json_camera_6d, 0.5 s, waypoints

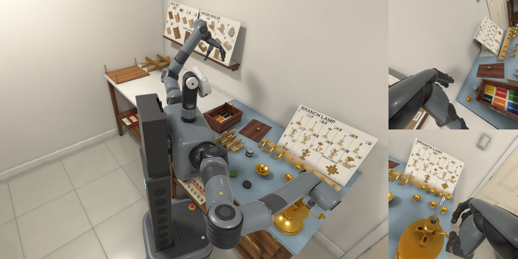R 477 296 878, -11 65 75, 89 -27 36, 7, tips 17 30 108, 25 63 109, 6 44 75, -13 40 67. L 131 -460 1424, -4 77 63, -99 5 -13, 96, tips 17 13 122, 29 -106 123, 6 -107 125, -18 -107 121. Base. Camera 966, 5 -77 -63
{"right": {"position": [0.477, 0.296, 0.878], "rotation": [-0.435, -0.710, 0.554, 0.894, -0.265, 0.362], "gripper": 0.007, "thumb": [0.017, 0.030, 0.108], "index": [0.025, 0.063, 0.109], "middle": [0.006, 0.044, 0.075], "ring": [-0.013, 0.040, 0.067]}, "left": {"position": [0.131, -0.460, 1.424], "rotation": [0.128, 0.634, -0.763, -0.991, 0.048, -0.126], "gripper": 0.096, "thumb": [0.017, 0.013, 0.122], "index": [0.029, -0.106, 0.123], "middle": [0.006, -0.107, 0.125], "ring": [-0.018, -0.107, 0.121]}, "base": [0.000, 0.000, 0.000]}

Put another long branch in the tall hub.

{"right": {"position": [0.620, 0.265, 0.855], "rotation": [0.145, -0.763, 0.630, 0.989, 0.130, -0.070], "gripper": 0.007, "thumb": [0.017, 0.030, 0.107], "index": [0.025, 0.063, 0.109], "middle": [0.006, 0.044, 0.075], "ring": [-0.013, 0.040, 0.067]}, "left": {"position": [0.131, -0.460, 1.425], "rotation": [0.128, 0.633, -0.763, -0.991, 0.046, -0.128], "gripper": 0.096, "thumb": [0.017, 0.013, 0.122], "index": [0.029, -0.106, 0.123], "middle": [0.006, -0.107, 0.125], "ring": [-0.018, -0.107, 0.121]}, "base": [0.000, 0.000, 0.000]}
